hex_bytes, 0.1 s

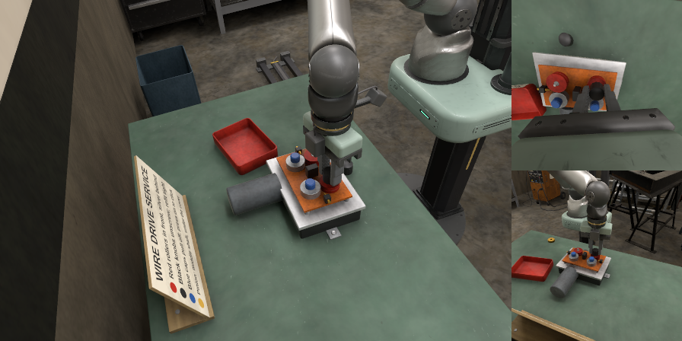R 80 543 507, 0 100 0, 47 0 -88, 26. Camera 648, -8 71 70, 99 12 0

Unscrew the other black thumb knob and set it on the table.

800800800800800800AC3
